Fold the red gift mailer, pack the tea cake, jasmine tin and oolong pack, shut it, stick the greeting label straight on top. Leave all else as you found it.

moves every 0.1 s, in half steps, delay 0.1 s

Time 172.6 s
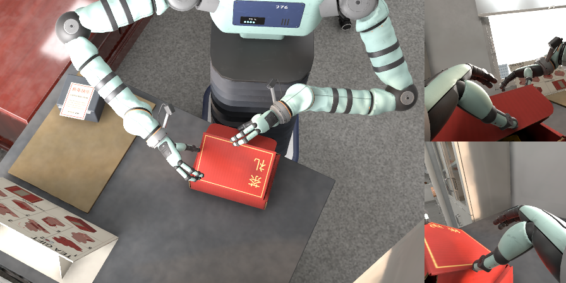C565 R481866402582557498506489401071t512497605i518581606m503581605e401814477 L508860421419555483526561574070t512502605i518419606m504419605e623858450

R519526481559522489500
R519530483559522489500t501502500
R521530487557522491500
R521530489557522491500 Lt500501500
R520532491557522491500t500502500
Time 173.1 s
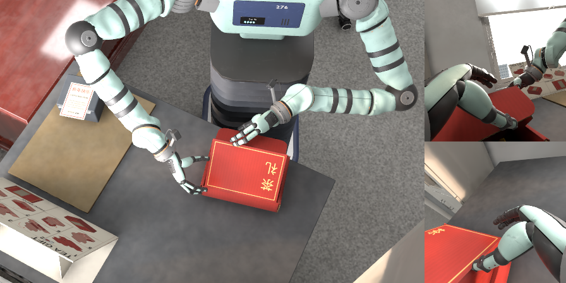C565 R485874397590544509488543411071t513497604i518581606m503581605e414797457 L508861421419555483526561574070t512502605i518419606m504419605e623858450

R522532493557522491500 Lt501500500
R522530495553520491500e595480441
R514518499534512494500e562492465
Re525502485
hold
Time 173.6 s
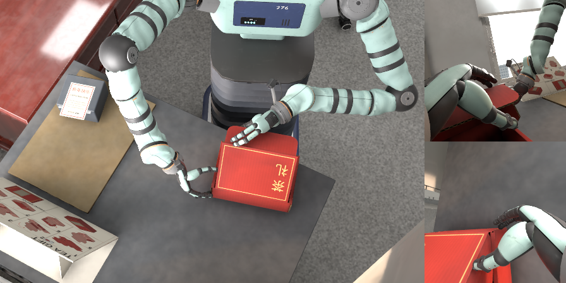C565 R490882394595530510480580443070t513498604i518581606m504581605e436788441 L508861421418555483526562574071t512502605i518419606m504419605e623858450

hold
R514498501496490502500m499499501 L496496496500490500500
R520500499492482504500 L494498492498482502500
R514500501492486504500 L495502490492486502500
R506498502492494502500t499501501 L496508490488492501500e488514509
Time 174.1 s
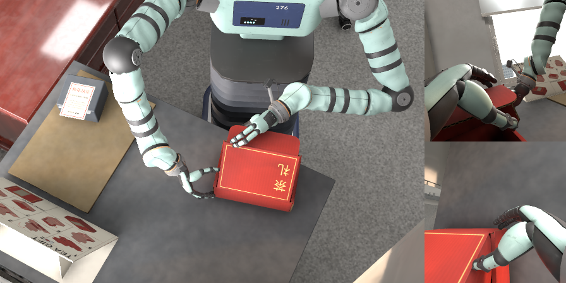C565 R492882394594532515483578440070t513498604i518581606m503581605e439789440 L507861420420555477521562576071t513502605i518419606m504419605e621862451

R502498504492500502500 L496512492484496501500
R502500506492500504500t499500500 L496518494482498503500
R504500508488500503500 L500522498486498501500
R504502508482500503500 L502526502492500500500
R504502508480500505500 L500528504i500503500
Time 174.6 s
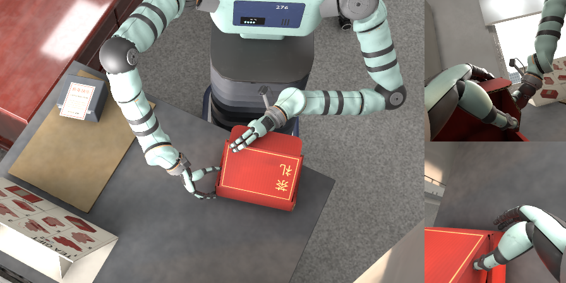C565 R492883395592535515483572433069t512498605i518581606m503580606e434791441 L506865417420550466517572567072t513502605i518417605m504419605e619867456

R504504508480500505500 L500530504500500500500
R504504510480500505500 L502526508t500495501i499506501
R502504510480500505500m500500499 L502522508t500488501i498510502m500506500
R500502508484500503500 L500516504t501483501i498515503m500509500
R500500504490502502500 L500508502m500511500
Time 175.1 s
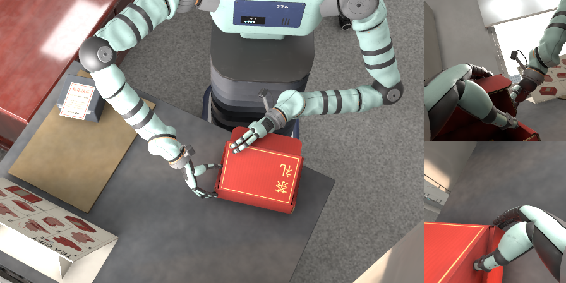C565 R493884397590542508480557420070t512498604i518581606m504582605e418804451 L507871419420548465516574565073t513500605i519415604m504415605e619871462

R502500504492502502500m500498500 L507500512t500494500i499512502m499507500e508494498
R504502504492500502500m500497500 L517492523t499501500i499509501m500506500e520490501
R506502506490498502500 L539472518t499505500i499506501m500504500e542476500
R504502508486500501500 L564452509t499507500i500502500e562458497
R504502508480500503500m500500501 L580446496t500503499i500503500m500504500e576444500
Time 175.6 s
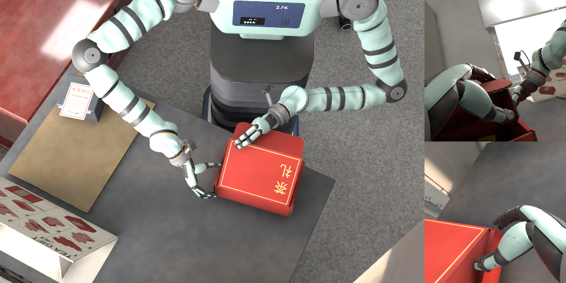C565 R493885397589545504479549415070t512498604i518581606m504580605e412815457 L511869422420549465516573566059t513492605i518421606m504419605e623869463

R504502508480500505500 L581452486t500508499i500497499m500499500e574440506
R502506506486502503500 L551470490e546462506
R500510504492502502500 Le514488503
L500496500
hold
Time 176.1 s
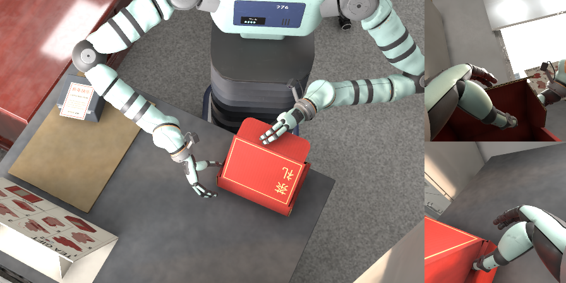C565 R493887398588548497477536410071t514497604i518581606m504580606e409827465 L526860421420549466517573566069t513501605i518419605m504419605e638858464

R502502502
hold
Rt496502501
Rt495503501
R502498502t494503501 Lm499501500
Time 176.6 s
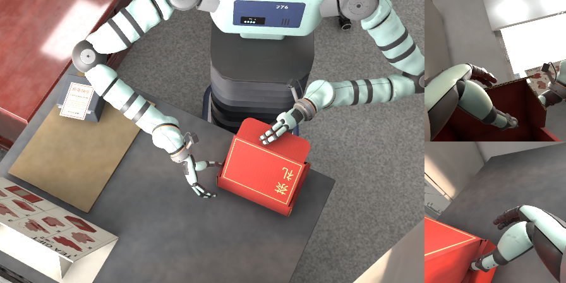C565 R493888398588548496477536410072t516496604i518581606m504580606e409828465 L526860420420549466517573566070t513502604i518419605m504419605e638858464

R498490502t494504500
R492482498502500498500t493504500
R493470486518504493500
R497462476535510488500t501499500
R519466473543512484500t503498500
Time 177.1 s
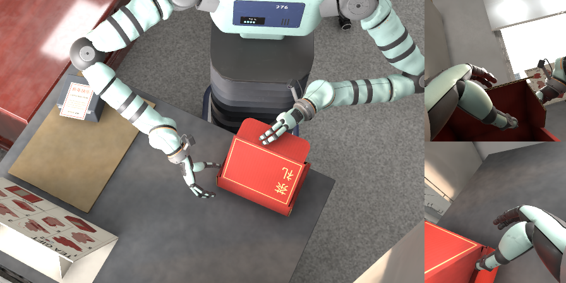C565 R492883396590544499477545414068t509500605i518581606m504580606e409821462 L526860420420549466517573566070t513502604i518419605m503419605e638858464

R543478476545512484500
R551488482543514486500e639374403
R551494488541516488500e642408427
R552504499543514488500e629448446
R548510506539510490500e608478461 Lm500501500
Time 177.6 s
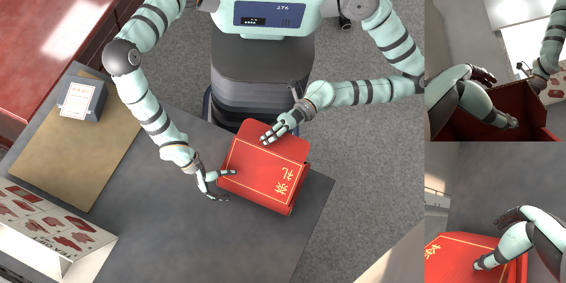C565 R504879391596529502477579443070t512498605i518581606m504580606e437791440 L526860420420549466517573566070t513502604i518419605m503419605e638858464

R533510516520506495500
R519502519502502502500
R505500516494500504500 Lm501501501
R500500510494500504500
R500500508496500502500
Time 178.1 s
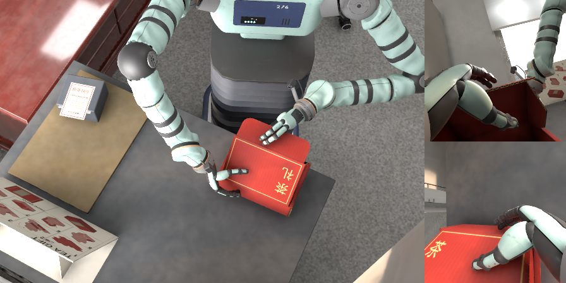C565 R510881394596527501477585453070t514498605i518581606m504580606e446789436 L526860420420549466517573566070t513502604i518419605m504419605e638858464

Lm500500499
Rt497500499
R502496502
hold
Rt497501500 L506492508
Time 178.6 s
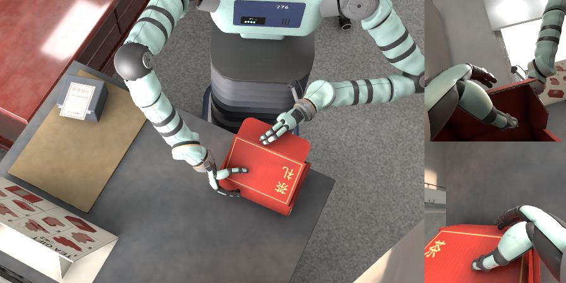C565 R510881394596527501477584452070t514497604i518581606m504580606e444790437 L526860420420549466517573566070t513502604i518419605m504420605e638858464

Rt497501500 L513484511502502500500
L530478497520514497500
Rt496501500 L543468484536528492500
L539454484543532490500
L523444489538528492500
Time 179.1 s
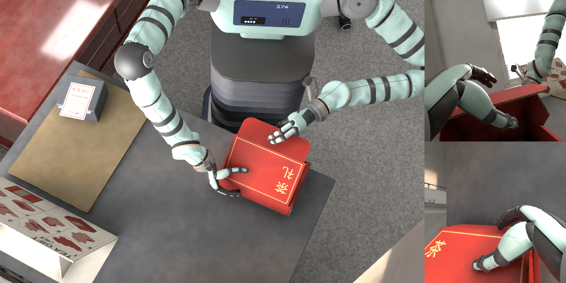C565 R510881394596527501477584452070t513497604i518581606m504580606e444790437 L533855420419557487529559575070t513502604i518419605m504419605e646844461

L495446484524516495500
L471456475
L460474468
L462488466
Rt498502500 L477496479
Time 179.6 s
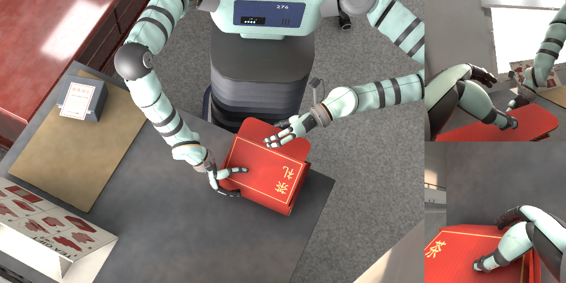C565 R510881394596527501477584452071t512497604i518581606m504580606e444790437 L529845413420560504538546580070t513502604i518419605m504419605e645821449

L492496496
hold
hold
L500498502
hold
hold
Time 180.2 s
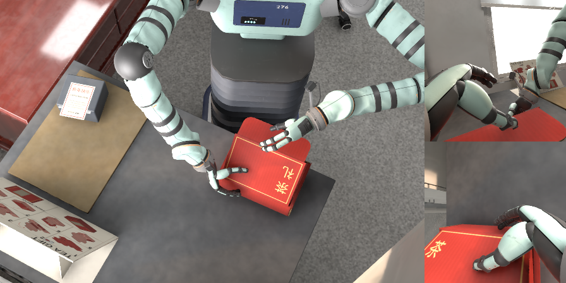C565 R510881394596527501477584452070t512498604i518581606m504580606e444790437 L527845411420560503538547580070t513502604i518419605m504419605e642821446

Rt498501501 L500498502
hold
hold
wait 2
R500498502 L502518508498500500500e502518504
L507536514496500502500e505540514
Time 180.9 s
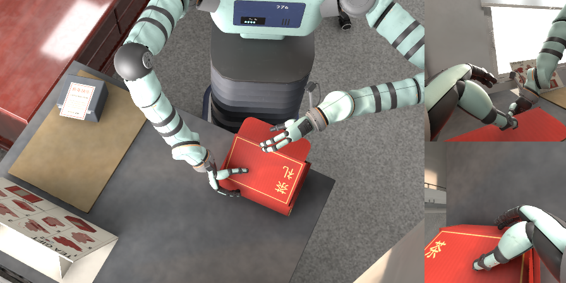C565 R510881394596527501477584452070t512498605i518581606m504580606e444790437 L527845411420560503538547580070t513502604i518419605m504419605e642822446

R502498502496500502500t499501499 L509538518490500504500
R506502508492500504500t499501499 L509532520486498503500
R517506519492498504500e415586524 L507532520486498503500
R503500512490498505500e396616545 L505532516486500505500
R486494499488502505500t499500500e426588542 L501528512488500505500
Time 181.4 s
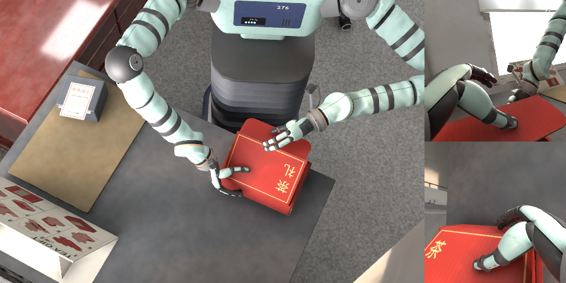C565 R512883396596529501475582449070t513498604i518581606m504580606e434799440 L529855415418558497536555575070t513502604i518419605m504419605e644835453

R488496499490502504500t500499500e469546522 L502524510490498504500
R500498502494500502500t501499500e494518506 L502514506494498502500t499501500
Re500508500 Lt498501500
hold
hold
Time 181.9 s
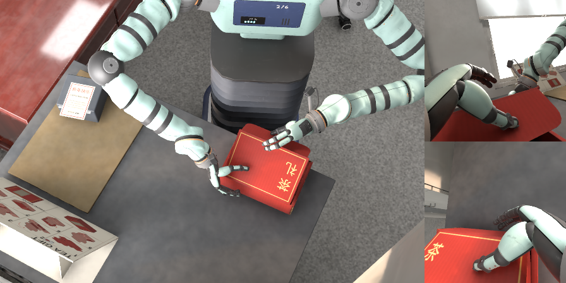C565 R511882395595533498472577443070t512498604i518581606m504580606e424811446 L530860417417555493534561571070t514502605i518419605m504419605e644845459

hold
Lt497500500
L500498504
R504498506 L504500508498500500500
R505498510 L507502510496500502500
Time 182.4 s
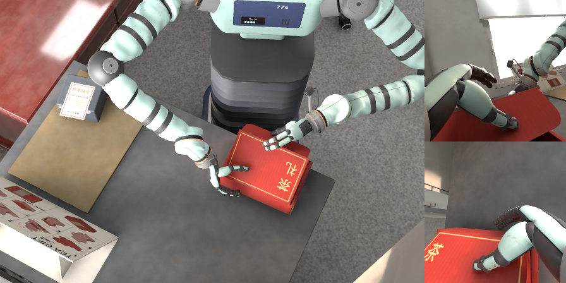C565 R510882395595532498472577443070t512498604i518581606m504580606e424812446 L530860417417555492534561571071t513502605i518419605m504419605e644845459

R505496510498500500500 L504504506492500504500
R504496508496500502500 L496508498488498503500
R502500506494500504500 L494514492486498505500
R502500506492500504500 L494518492484498505500
R504502508488500505500e489538513 L496522496486498505500
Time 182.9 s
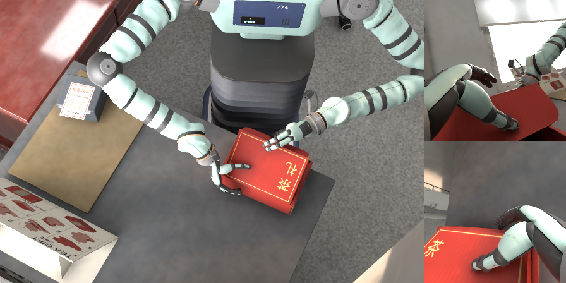C565 R511882397594534497471575441071t515497604i518581606m504580606e423815447 L530863417415551487532569565072t512504604i518419605m504419605e642854465

R506502508486500507500t497501501e489552517 L498524500490498504500t499498500
R505502510482500509500t496501501e489558521 L500526502t499497500
R505504510480500509500t495501500e491560524 L502526504t499496500
R507506510478500509500t493500500e495562524 L504522508
R507506510477500511500t492500499e499560524 L504518510t499495500
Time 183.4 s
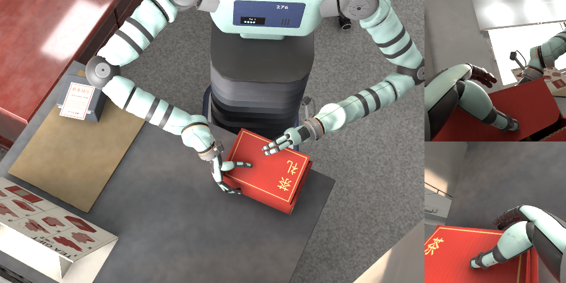C565 R512883398591540492466563430070t517498605i518581606m504580606e419827452 L530870417415549483530573561073t513504604i518419605m504419605e637865474

R506504508484500509500t491500499e501548520 L504508508
R504504506490500505500t490501499e501536514 L502500506t499495500
R504504506492500504500t489501499 L509494512
R504504506492500504500e503528512 L519488521t498497501
R504502506488500505500t490500499 L539470514t499500501
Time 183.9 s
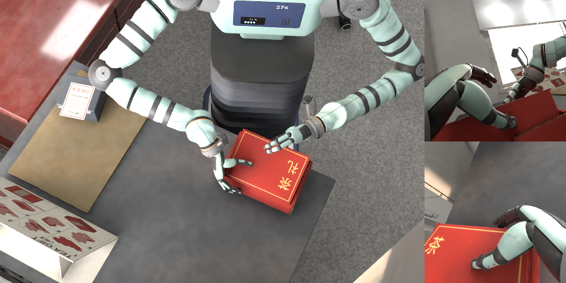C565 R513885399589543487463553424070t514498605i518581606m504580606e419837457 L532872419415549483530573562068t512500604i518419605m504419605e637867479

R504504510484500507500t491500499e505538518 L560450499t501502500
R504506510480500509500e507548524 L573446482t501502500
R504506508479500511500e509552526 L574452470t501502500
R504508506486500507500e509546524 L547468476
R502514504492500504500t496500500e507534518 L516488493
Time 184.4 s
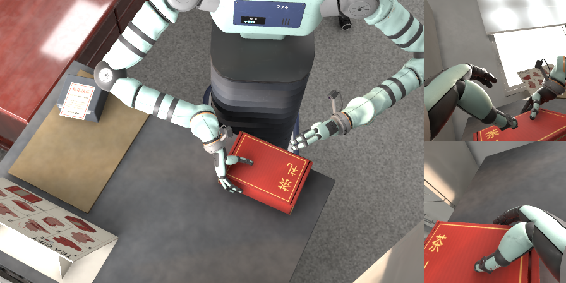C565 R513886400586547480459538417070t509498604i518581606m504580606e420847462 L549861416415549483530573561070t512502605i518419605m504419605e649857483

R500510504t498500500e505520512
hold
Rt496502500
L500498500
Rt496503500
hold
R502502502t498504500i500499500m500498500 L504496504t500499500i500502501m500502501
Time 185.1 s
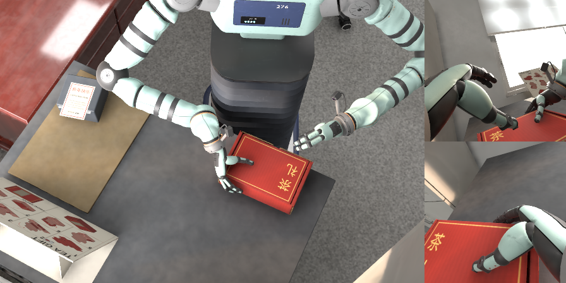C565 R513887400585548479459536416072t512496604i518581606m504580606e421851464 L550860415414549483530573561071t512502605i518419605m504419605e649856484

R500478498t500509500i500494499m500493499e502506504 L535496518t500497501i500504501
R492452492t500514501i500490500m500489500e496504506 L572496536t501488501i500510501m500505500
R457454488510502495500t501513500i500490500m500488500e473478513 L592494545t500499500i500501500m500501500
R417470484523502489500t501512500i500488500m500488500 L594494547t500488500i500506500m500504499e513488601
R397480481531502486500t500510500i500489500m500495500 L592494547t500505499i500496499m500498500e507484596
